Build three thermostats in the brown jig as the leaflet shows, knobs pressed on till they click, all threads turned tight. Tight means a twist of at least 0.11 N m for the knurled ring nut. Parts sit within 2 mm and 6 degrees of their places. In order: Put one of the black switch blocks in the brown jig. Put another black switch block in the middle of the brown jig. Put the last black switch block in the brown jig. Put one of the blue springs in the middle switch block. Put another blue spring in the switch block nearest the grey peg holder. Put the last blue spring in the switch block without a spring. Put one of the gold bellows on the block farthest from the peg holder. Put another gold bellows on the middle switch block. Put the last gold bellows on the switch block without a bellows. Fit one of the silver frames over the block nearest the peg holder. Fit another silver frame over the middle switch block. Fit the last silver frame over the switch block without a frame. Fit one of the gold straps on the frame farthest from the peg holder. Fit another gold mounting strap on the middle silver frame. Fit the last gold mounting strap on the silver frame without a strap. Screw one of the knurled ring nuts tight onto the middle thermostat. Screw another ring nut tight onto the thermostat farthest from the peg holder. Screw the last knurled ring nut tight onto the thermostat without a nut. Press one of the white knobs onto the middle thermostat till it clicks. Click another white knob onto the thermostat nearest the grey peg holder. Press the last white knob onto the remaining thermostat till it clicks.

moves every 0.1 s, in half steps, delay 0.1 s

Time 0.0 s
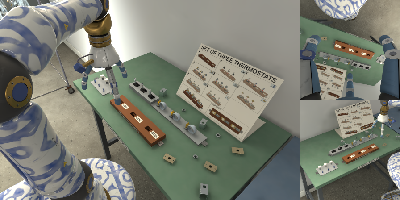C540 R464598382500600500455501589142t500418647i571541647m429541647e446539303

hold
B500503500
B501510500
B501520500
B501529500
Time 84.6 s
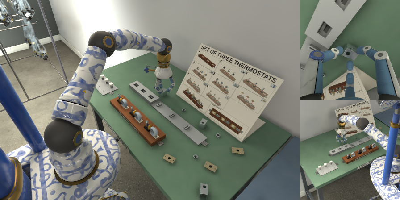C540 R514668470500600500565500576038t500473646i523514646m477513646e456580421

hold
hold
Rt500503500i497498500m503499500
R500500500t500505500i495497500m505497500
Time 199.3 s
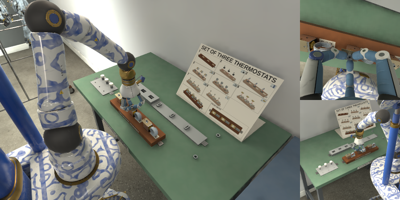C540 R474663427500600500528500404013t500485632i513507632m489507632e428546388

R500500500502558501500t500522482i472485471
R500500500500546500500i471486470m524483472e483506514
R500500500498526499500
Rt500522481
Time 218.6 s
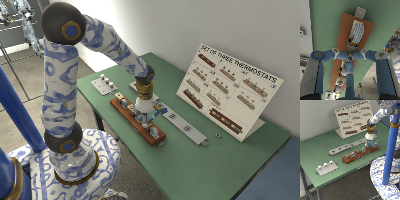C540 R492663404500600500408500462015t500484633i513508634m487508634e449542367

R500500500500554500500t500504497i494497495m506496495
R500500500500578500500t500505497i492496495m507496495
R500500500500596500500
R500500500499602502500i493497496
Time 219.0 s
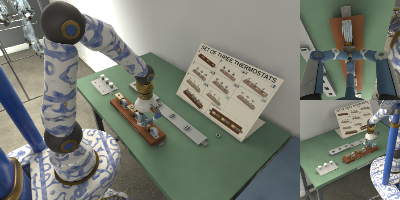C540 R492663404501600500401501516013t500485632i513506632m488508632e449542368

R500498500499604502500m505495496
R500498500500604500500i493498496
R500500500500604500500
R500500500500606500500
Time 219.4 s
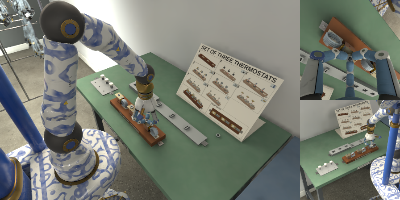C540 R492663404500600500441500581013t500485632i513507632m488507632e448542369

R500500500500604500500
R500500500500604500500
R500500500500604500500
R500498500500606500500
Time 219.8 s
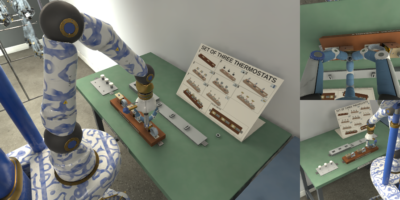C540 R492663404500600499515501599013t500485632i513507632m488507632e447542370

R500498500500606500500
R501500498500606500500
R501500498500604500500
R500500500501604498500
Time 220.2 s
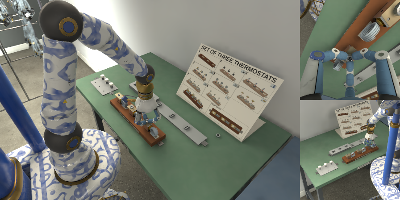C540 R492663404500600499581501559013t500485632i513507632m488507632e447542371

R500500500501604498500
R498498499502604501500
R498498499502606501500
R500500500500606500500
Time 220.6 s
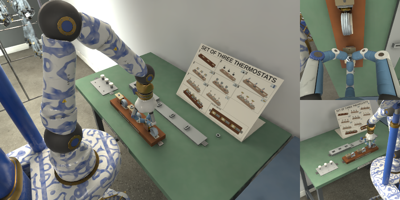C540 R492663404500600500599500484013t500485632i513507632m488507632e445542372

R500500500500604500500
R500500500500604500500
R500500500500604500500
R500500500500604500500
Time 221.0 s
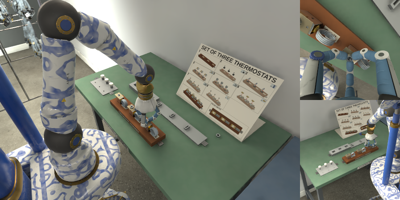C540 R492663404500600500559500419013t500485632i513507632m488507632e444543374

R500498500500604500500
R500498500500604500500
R500500500501602498500
R500500500501586498500e487502512
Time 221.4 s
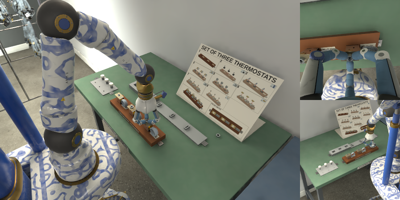C540 R492663404500600501485501401013t500485632i513507632m488507632e443543375

R498500499500564500500
R500500500500538500500
hold
hold
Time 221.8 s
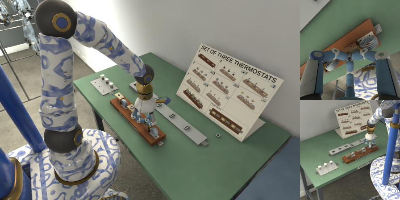C540 R492663404500600501455501411013t500485632i513507632m488507632e442543377

hold
R500498500500498500500t500502498i496499498m502498498
R500498500500496500500t500499500i499500500m501500500
R500500500500494500500i501500500m499500500
R500500500500490500500t500499500i501501500m499501500
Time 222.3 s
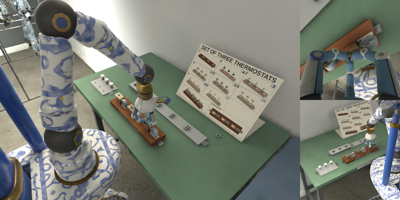C540 R492663404500600501457501410015t500484632i513507633m487508632e442543377

R498498499500470500500t500498500i502501500m498501500
R498496499500446500500t500497500i502502500m498501500
R500496500497422500500i502501499
R502496501497406500500t500499500
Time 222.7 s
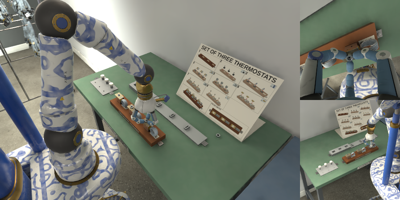C540 R492663404500600501485501401020t500481632i515508633m485509632e442543376

R500498500500398500500i501501500m499501500
R498498499502396501500
R500500500500396500500
R502500501500396500500m499500500
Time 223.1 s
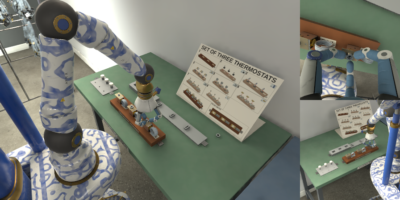C540 R492662404500600500558500419022t500481632i516509632m484510633e444542373

R500500500500396500500
R501500498500398500500
R500500500500396500500
R500498500500396500500
